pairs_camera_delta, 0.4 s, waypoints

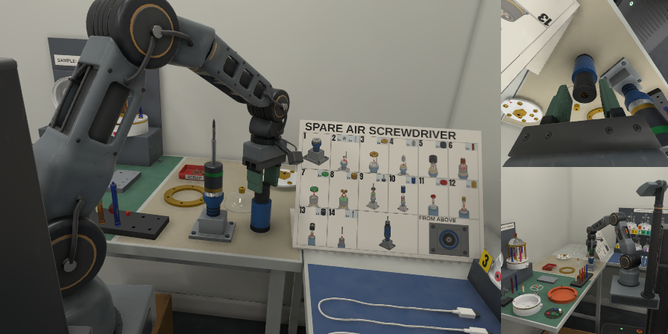R 30 38 805, -5 93 36, -69 23 -69, 46. Base. Camera 447, 5 -93 -36

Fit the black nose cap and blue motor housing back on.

position x=+0 y=+0 z=+0 grip=-26 | base forward=+0 left=+0 turn_left=+0.0
